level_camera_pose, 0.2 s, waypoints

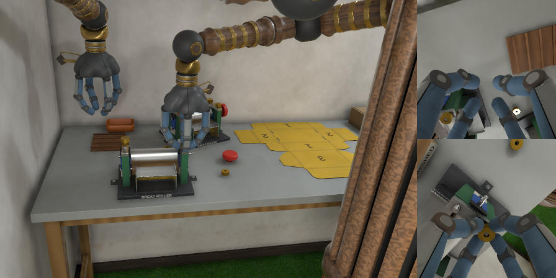R -42 454 954, 0 100 0, 14 0 -99, 19, tips 0 -19 178, 19 0 178, 1 20 178, -20 1 178. L -319 404 1076, 0 100 1, -66 -1 75, 34, tips 0 26 178, 27 0 179, 0 -27 178, -26 0 179. Base. Camera 594, 3 41 91, 100 -6 0
R490614489500600500514500401019t500500500i500500500m500500500r500500500 L420601519500600501434499575034t500500500i500500500m500500500r500500500 B500500500

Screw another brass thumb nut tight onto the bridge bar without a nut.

R489613489500600500474500403004t500515491i478501486m498477486r522499486 Li500501500r500499500
